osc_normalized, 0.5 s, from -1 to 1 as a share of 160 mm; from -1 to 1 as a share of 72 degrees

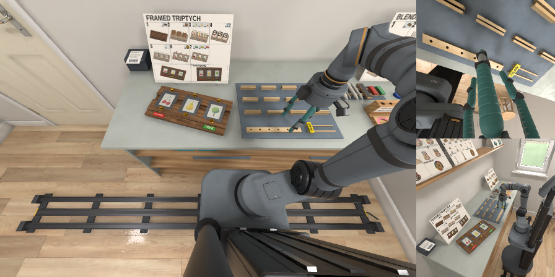R 351 -177 82, 0 1 -100, 93 -37 -1, 77. Base. Camera 4 171 564, 46 1 -89, 3 -100 0

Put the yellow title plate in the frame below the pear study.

[0.046, -0.646, -0.059, 0.001, -0.001, -0.075, -0.21, 0.000, 0.000, 0.000]
